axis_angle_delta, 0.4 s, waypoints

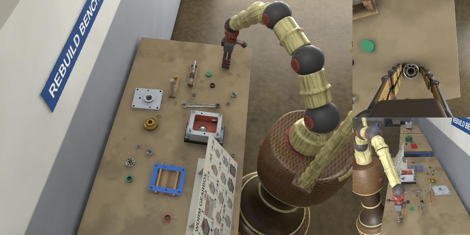R 607 -388 20, 0 0 -100, 22 -98 0, 57. Base. Camera 112 830 1465, 32 -43 -85, -84 -55 -4

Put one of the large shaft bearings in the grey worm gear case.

position: 0.1 0.0 0.4; rotation: 0.50 -0.86 0.00 0.3; gripper: 4.7
base: 0.0 0.0 0.0
